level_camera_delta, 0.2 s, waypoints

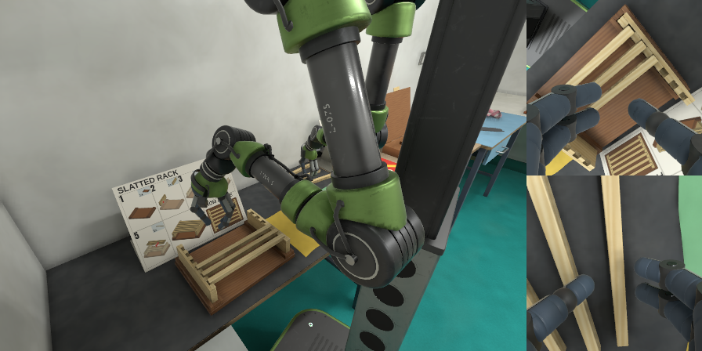R 207 665 1149, 0 100 -1, 52 -1 -86, 32, tips 0 -25 145, 12 24 146, -12 24 146. L -137 463 554, 1 100 0, -99 1 13, 22, tips 0 20 145, 12 -19 146, -12 -19 146. Base. Camera 734, -1 51 86, 100 2 0

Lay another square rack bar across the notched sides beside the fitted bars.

R499528501500501500501t500500500i500500500m500500500 L500500500500500500499t500500500i500501500m500501500 B500500500
